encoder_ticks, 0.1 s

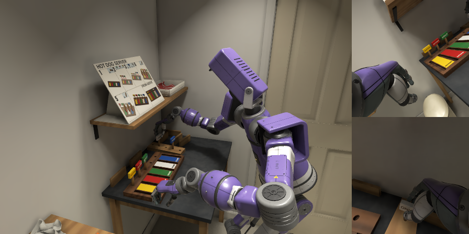R joints 37 49 25 75 55 -68 8, 500 -578 116, 21 28 -94, 85 -52 3, 27, tips 15 26 125, 21 68 126, 3 68 126, -13 68 122. L joints 102 66 -95 124 36 -37 53, 505 147 142, 22 -13 -97, -84 48 -26, 25, tips 15 -27 124, 21 -67 125, 4 -67 126, -13 -67 122. Torso joints 425. Base. Camera 523 907 792, -9 -94 -34, -99 11 -2
2469,2611,2337,2905,2669,1279,2139,27,15,26,125,21,68,126,3,68,126,-13,68,122,3211,2795,970,3455,2452,1622,2648,25,15,-27,124,21,-67,125,4,-67,126,-13,-67,122,425,0,0,2048

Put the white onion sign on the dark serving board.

2468,2607,2333,2901,2664,1286,2136,27,15,26,125,22,68,126,3,68,126,-13,67,121,3211,2795,970,3455,2452,1622,2648,25,15,-27,124,21,-66,125,4,-66,125,-13,-67,122,425,0,0,2048
